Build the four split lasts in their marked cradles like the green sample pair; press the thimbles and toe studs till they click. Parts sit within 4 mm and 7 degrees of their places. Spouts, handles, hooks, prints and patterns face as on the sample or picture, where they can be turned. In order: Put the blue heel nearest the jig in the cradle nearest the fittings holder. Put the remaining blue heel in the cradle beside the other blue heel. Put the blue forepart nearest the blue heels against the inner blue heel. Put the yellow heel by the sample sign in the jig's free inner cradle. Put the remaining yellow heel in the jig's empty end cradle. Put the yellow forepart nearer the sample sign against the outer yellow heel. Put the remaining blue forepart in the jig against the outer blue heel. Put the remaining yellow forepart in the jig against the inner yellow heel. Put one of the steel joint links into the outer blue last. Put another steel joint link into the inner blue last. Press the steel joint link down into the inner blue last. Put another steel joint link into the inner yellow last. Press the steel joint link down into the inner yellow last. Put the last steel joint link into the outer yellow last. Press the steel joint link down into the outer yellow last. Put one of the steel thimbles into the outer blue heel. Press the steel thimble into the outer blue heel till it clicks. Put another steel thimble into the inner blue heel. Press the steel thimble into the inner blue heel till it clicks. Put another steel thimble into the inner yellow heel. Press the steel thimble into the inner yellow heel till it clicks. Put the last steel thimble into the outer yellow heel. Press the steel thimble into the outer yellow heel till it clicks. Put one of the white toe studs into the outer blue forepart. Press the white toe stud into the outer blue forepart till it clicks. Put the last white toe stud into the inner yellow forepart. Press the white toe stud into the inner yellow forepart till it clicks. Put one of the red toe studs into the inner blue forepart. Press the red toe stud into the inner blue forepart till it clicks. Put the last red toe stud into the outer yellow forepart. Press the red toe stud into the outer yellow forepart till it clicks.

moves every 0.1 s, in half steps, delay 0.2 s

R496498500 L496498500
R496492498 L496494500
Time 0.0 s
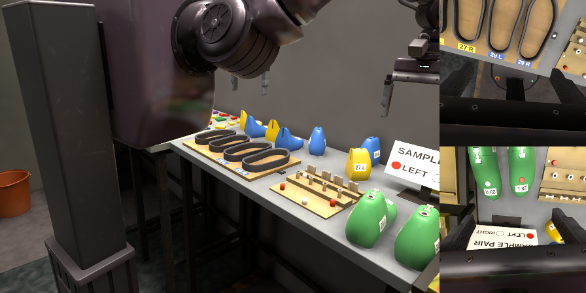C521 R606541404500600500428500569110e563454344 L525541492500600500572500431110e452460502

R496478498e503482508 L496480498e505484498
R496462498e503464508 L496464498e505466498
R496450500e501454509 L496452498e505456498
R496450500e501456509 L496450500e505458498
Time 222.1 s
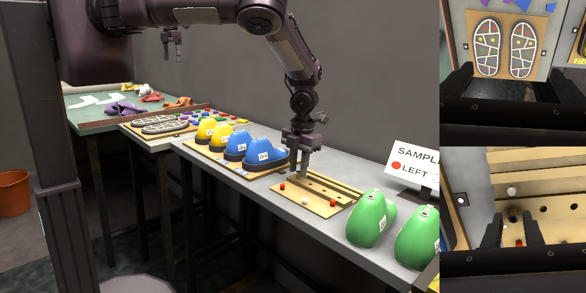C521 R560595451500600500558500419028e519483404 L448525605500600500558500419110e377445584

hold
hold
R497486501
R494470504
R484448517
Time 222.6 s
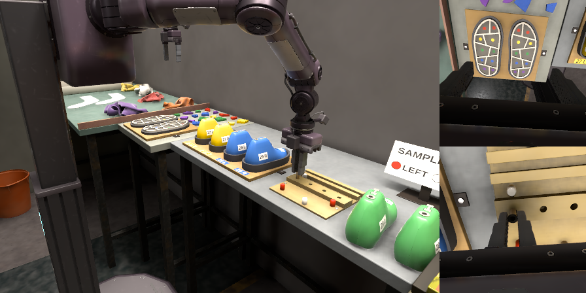C521 R560595451500600500558500419013e519483404 L448525605500600500558500419110e377445584

R472430531
R461418540
R456416549e502464512
R454420552e504466517
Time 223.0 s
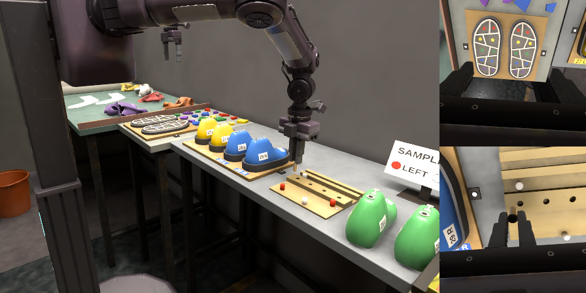C521 R557585455501600500558500419013e519479401 L448525605500600500558500419110e377445583

R450426557
R444442565
R438456574499498502500
R432474578e512472564
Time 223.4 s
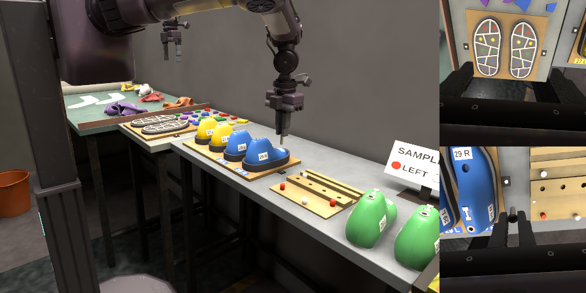C521 R547567467501600500558499419013e519473403 L448525605500600500558500419110e377444584

R432488580e510470574
R432496580e509484576
R430500579e507498575
R430502579e504502584
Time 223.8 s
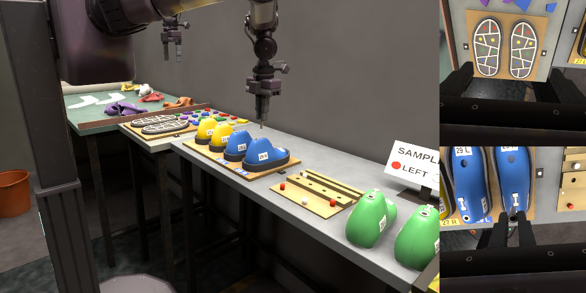C521 R533561484500600499559499419013e521467415 L448525606500600500558500419110e377444584

R432500580e498500586
R432502580e490488591
R432504580502498501500e483488593
R432504580e479498591
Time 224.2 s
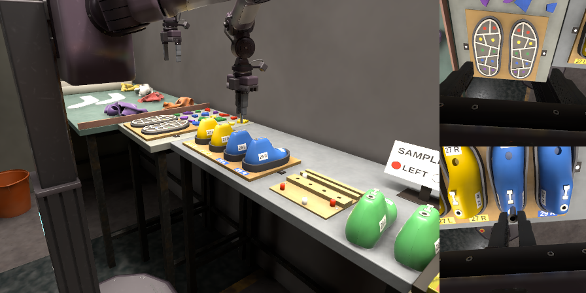C521 R518561502500600499559499419013e521467433 L448525606500600500558500419110e377444584

R430506579
R432506578
R435508577
R436506573
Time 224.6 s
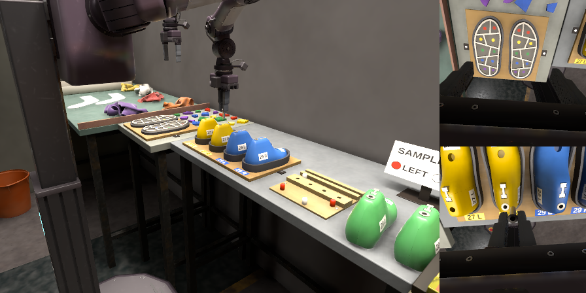C521 R503563520500600500560500420013e517466452 L447525606500600500558500419110e377444584

R443506563
R459504546
R476502527
R490500509
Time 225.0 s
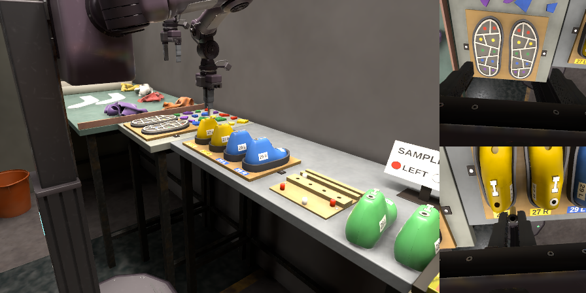C521 R489564536500600499560500420013e509469470 L447525606500600500558500419110e377444584

hold
hold
hold
hold
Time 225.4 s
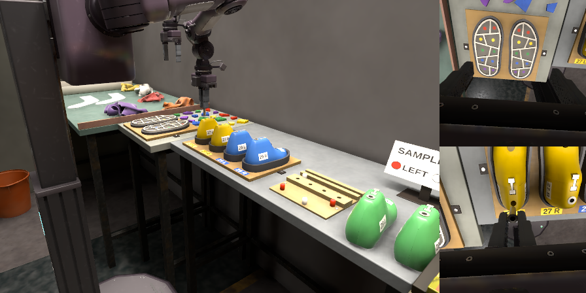C521 R486565540500600500560500420013e506470473 L447525606500600500558500419110e377444584

hold
R500498496
R500498494
hold
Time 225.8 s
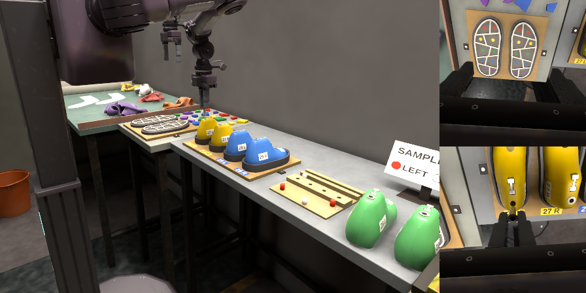C521 R486565540500600500560500420013e506470473 L447525606500600500558500418110e377444584

hold
hold
hold
R499500497
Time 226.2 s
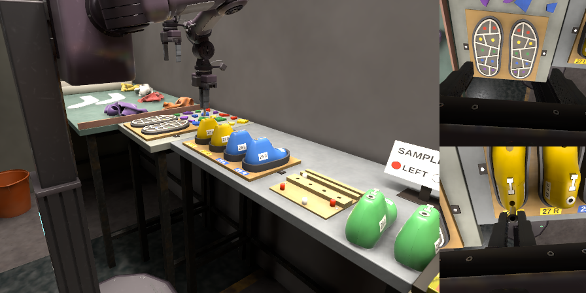C521 R486565540500600500560500420013e506470473 L447525606500600500558500418110e377444584

R499504497
R502508496
R502508496503502499500
R501508498
R501510498
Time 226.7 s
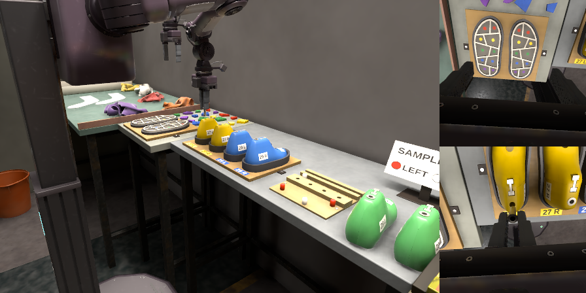C521 R486566540500600500559500420013e506470473 L447525606500600500558500419110e377444584

R501510498
R499510497
R499510497
R499510497
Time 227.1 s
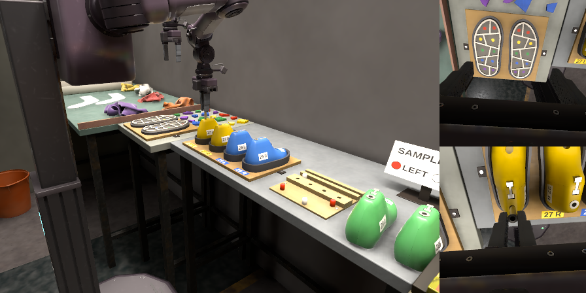C521 R487569540500600501559501419013e506472473 L447525606500600500558500418110e377444584

R500508496
R500508496
R499510497
R499510497
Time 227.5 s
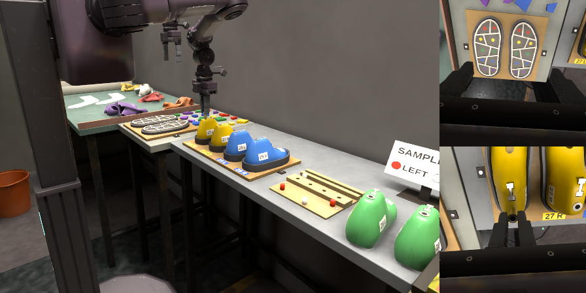C521 R487571540500600501559501419013e506473474 L447525606500600500558500419110e377444584

R499510497
R500510496
R500508496
R499508497
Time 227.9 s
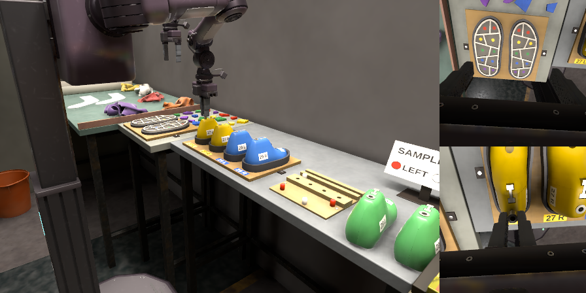C521 R487574540500600501559500419013e506475474 L447525606500600500558500419110e377444584

R499508497
R499508497
hold
R500500496
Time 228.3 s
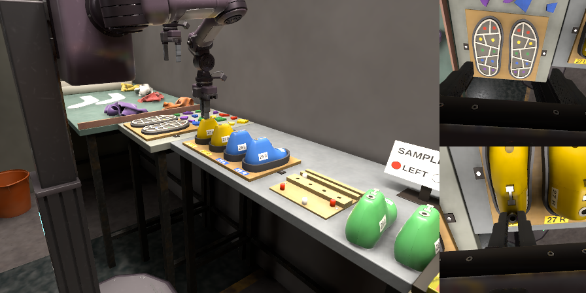C521 R487576541500600501559501419013e506476475 L447525606500600500558500419110e377444584

hold
hold
hold
R499498497500500500511
hold
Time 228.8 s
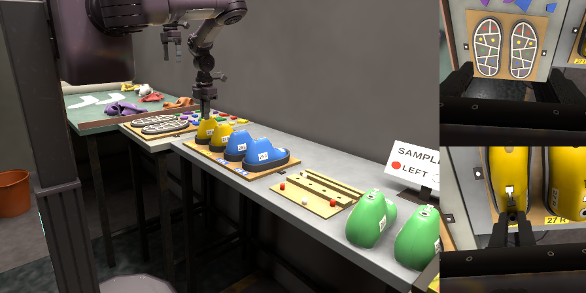C521 R487576540500600501559501419013e506476474 L447525606500600500558500419110e377444584

hold
R500500496
hold
hold
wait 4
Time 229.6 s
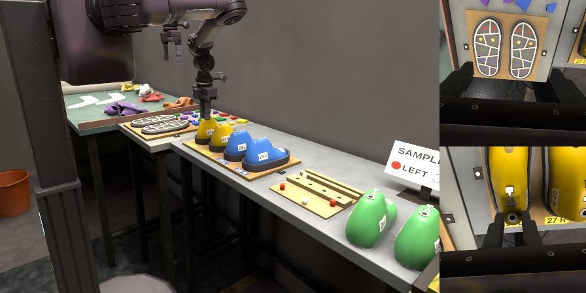C521 R487576540500600501559501419024e506476475 L447525606500600500558500419110e377444584

R499492497
R499484497e497484501
R504482491e502486496
R513486479e510494487
R515498476e510498487
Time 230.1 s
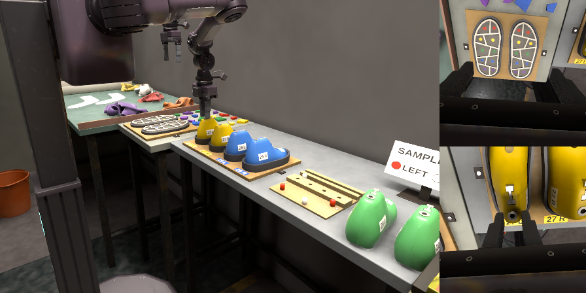C521 R487574540500600501559501419024e506475474 L447525606500600500558500419110e377444584

R509512484
R503518493
R501520498
R499520497
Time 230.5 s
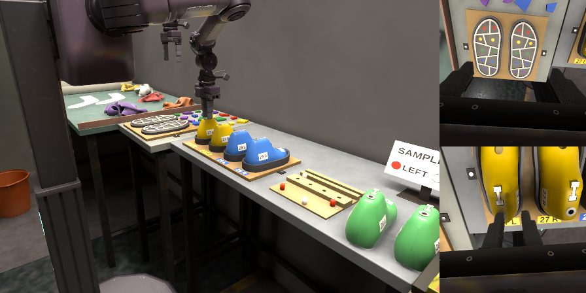C521 R489575537500600501559501419024e508474472 L448525606500600500558500418110e377444584

R499526497498500499500
R499528497
R499528497497500501500
hold
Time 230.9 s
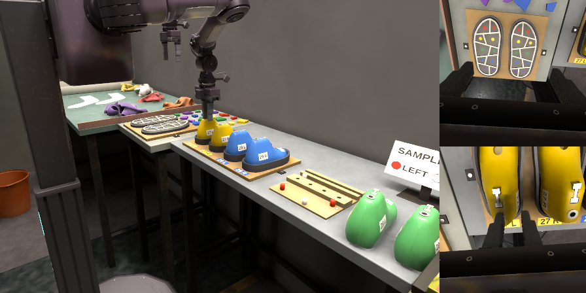C521 R489576537500600501559501419024e508475472 L447525605500600500558500418110e377444584

hold
hold
R499514497
R500502496
R502488490
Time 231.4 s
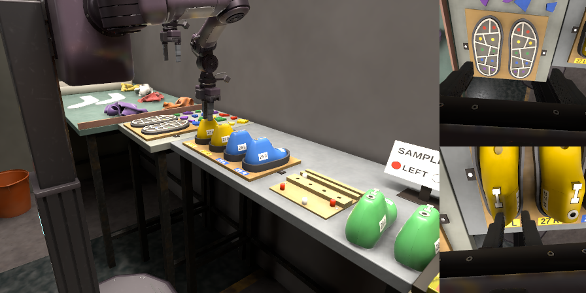C521 R489576537499600501559502419023e508476472 L447525605500600500558500418110e378444584

R509476480499504497500
R522474453501510498500
R535480428500512500503
R546484413500514500500
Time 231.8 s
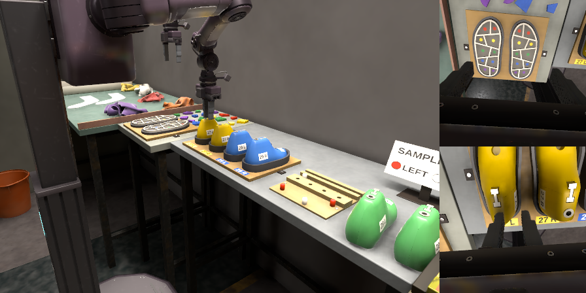C521 R491574536500600500558500418024e509474470 L448526607500600500558500419110e377444584

R552486409500518500500
R552490407500518500500e531488411
R552492407500518500500e524486408
R551492406500518500500
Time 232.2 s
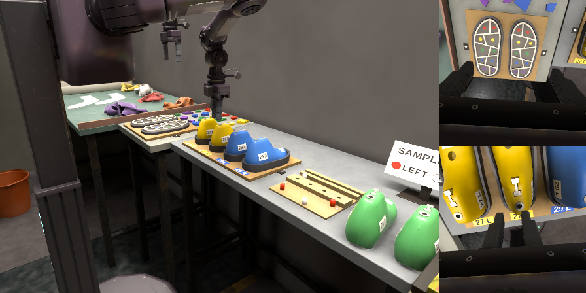C521 R500570519500600500548500412024e518471453 L447525605500600500558500418110e377444584

R551492404500518500500
R551494404498518499500
R553496405498518499500
R553496405500516500500
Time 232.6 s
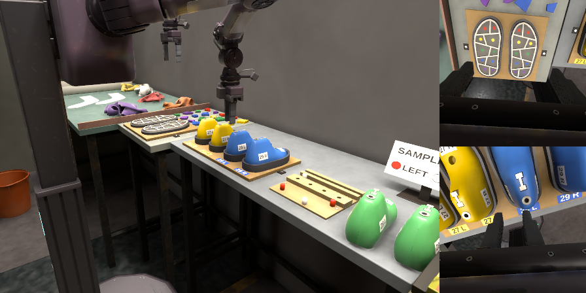C521 R512569499500600501536501407027e522469431 L447525606500600500558500419110e377444584

R553498405500516500500e485500411
R552502407500518500500
R552508409500518500500
R551516406498518499500
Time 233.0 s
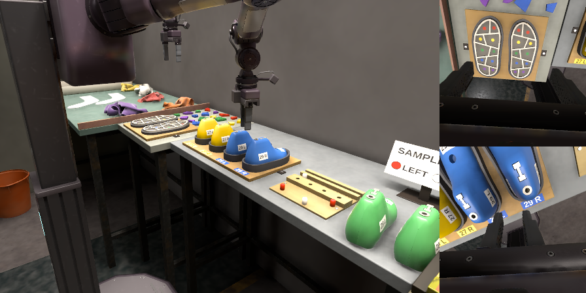C521 R524568478500600501523501403027e520470410 L448525606500600500558500419110e377444584

R550526408498518499500
R548534412500516500500
R547538414500516500500
R547538414500516500500
